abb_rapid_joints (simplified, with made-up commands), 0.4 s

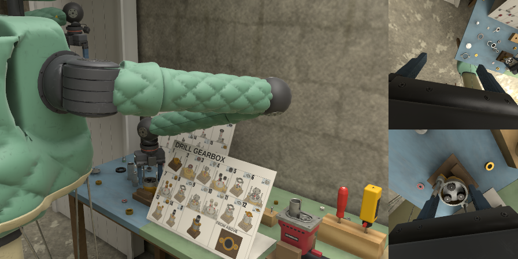R joints 83 31 -115 123 67 -70 45, 523 -22 83, 0 0 -100, 81 -59 0, 65. L joints 99 77 -84 117 -82 102 -141, 625 476 480, 0 0 -100, -3 -100 0, 110. Torso joints 746. Base. Camera -545 -955 762, 78 53 -32, 57 -82 1
T_ROB_R: MoveAbsJ [83.0,30.7,-115.4,123.5,67.4,-69.6,44.6], v10, fine, tool0;
T_ROB_R: g_MoveTo 65.4;
T_ROB_L: MoveAbsJ [99.5,77.5,-84.5,117.2,-81.6,101.9,-141.1], v10, fine, tool0;
T_ROB_L: g_MoveTo 110.0;
Set_torso [745.5];
Set_base [0.0,0.0,0.0];

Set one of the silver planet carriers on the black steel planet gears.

T_ROB_R: MoveAbsJ [83.9,31.1,-114.6,124.4,68.6,-70.4,44.6], v30, fine, tool0;
